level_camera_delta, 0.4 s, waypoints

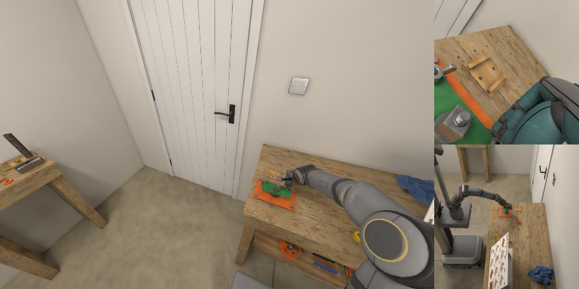R 340 581 451, 0 100 0, 31 0 95, 0, tips 18 37 68, 15 38 104, 5 36 63. Base. Camera 643, 0 60 80, 100 0 0

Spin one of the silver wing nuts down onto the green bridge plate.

R514501465500500500500t501501501i499504501m500500500
